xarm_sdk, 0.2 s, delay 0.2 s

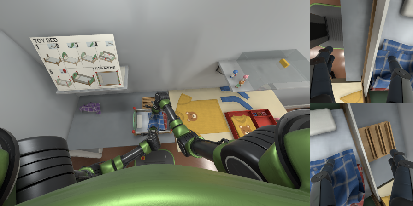R 499 -2 92, 34 25 -91, 93 -22 28, 126, tips 0 -75 145, 12 74 146, -12 74 146. L 289 -3 70, 8 0 -100, 100 0 8, 126, tips 0 75 146, 12 -74 147, -12 -73 147. Base. Camera 96 -4 976, 47 -3 -88, -6 -100 0
right.set_servo_cartesian([499.4, -2.0, 91.9, 162.7, -17.8, 81.9])
right.set_gripper_position(850)
right.move_thumb(0.0, -74.8, 145.4)
right.move_index(11.5, 74.2, 146.2)
right.move_middle(-11.5, 73.8, 146.2)
left.set_servo_cartesian([289.4, -3.1, 70.2, 175.6, 0.1, 89.8])
left.set_gripper_position(850)
left.move_thumb(0.0, 74.6, 145.6)
left.move_index(11.5, -74.0, 146.6)
left.move_middle(-11.5, -73.5, 147.1)
base.move(0.0, 0.0, 0.0)

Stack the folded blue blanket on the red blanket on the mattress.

right.set_servo_cartesian([498.8, -2.1, 87.8, 162.0, -17.6, 82.0])
right.move_thumb(0.0, -74.7, 145.2)
right.move_index(11.5, 74.1, 146.3)
right.move_middle(-11.5, 73.9, 146.1)
left.set_servo_cartesian([281.5, -1.3, 68.3, 176.2, 0.0, 89.8])
left.set_gripper_position(789)
left.move_thumb(0.0, 71.0, 147.2)
left.move_index(11.5, -73.8, 147.1)
left.move_middle(-11.5, -73.8, 146.9)
base.move(0.0, -0.1, 0.0)
